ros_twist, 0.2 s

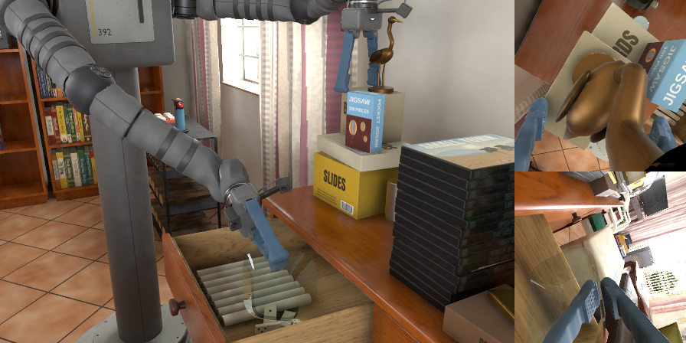R 768 -81 758, 92 -30 -26, 17 -30 94, 3. L 637 303 1005, 0 0 -100, 9 -100 0, 124. Camera 1259 -556 1138, -71 63 -31, 66 75 -2

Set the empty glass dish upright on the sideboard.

right_twist: {linear: {x: 0.016, y: -0.020, z: 0.088}, angular: {x: 0.48, y: 0.41, z: -0.23}}
right_gripper: {position: 0.000}
left_twist: {linear: {x: 0.000, y: 0.000, z: 0.000}, angular: {x: 0.00, y: 0.00, z: 0.00}}
left_gripper: {position: 0.124}
